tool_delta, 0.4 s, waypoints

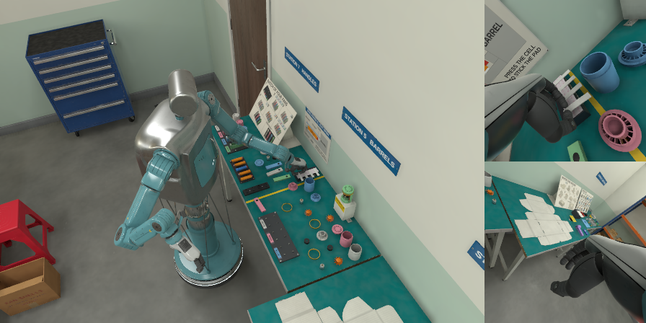R -266 1206 664, 1 100 0, 74 -1 -67, 38, tips 15 20 125, 21 73 125, 4 73 125. L 214 1504 1357, 0 100 0, -94 0 -33, 1, tips 18 -34 107, 19 -56 108, 6 -44 65. Base. Camera 1536, -5 71 70, 100 7 0

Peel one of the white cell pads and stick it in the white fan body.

R500500500500500500501t500499500 L476514480500499507499t500497498i501504497m500499500 B500500500
